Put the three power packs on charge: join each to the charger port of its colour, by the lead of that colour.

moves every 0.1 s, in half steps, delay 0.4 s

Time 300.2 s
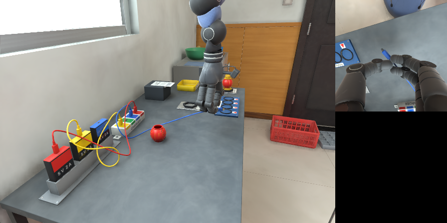C524 R537579424504600504440506420000t500493659i515507661m485509659e583448503

R502388500476482511500
R498380498470478514500e630456542
R490378497468476518500e631462532
R461388489465474522500e606478521
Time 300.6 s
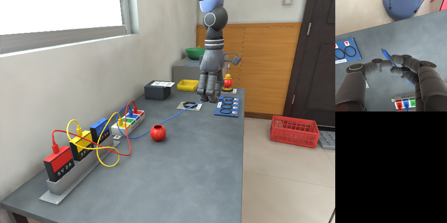C524 R537567424502600498444500417000t500493659i515507661m485509659e591442507

R430410479463472524500
R403442472460470527500
R387474468460470531500
R381492467461474538500e492536499
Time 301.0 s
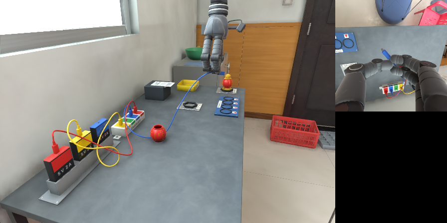C524 R536542424493597478459477412000t500493659i515507661m485509659e616432515

R381500467463476540500e476542495
R381502467463478542500e465552492
R381504465464480544500e457560487
R381502465466484546500e446564483
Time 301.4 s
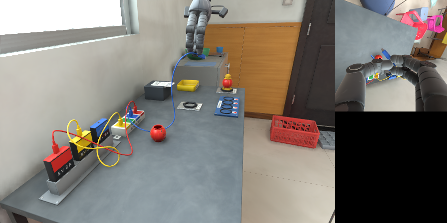C524 R516528418483585449486447416000t500493659i515507661m485509659e622434516

R379504465468488545500e436570476
R380508463471490543500e429582467
R380506463473494541500e424582461
R386522464475496537500e419590452
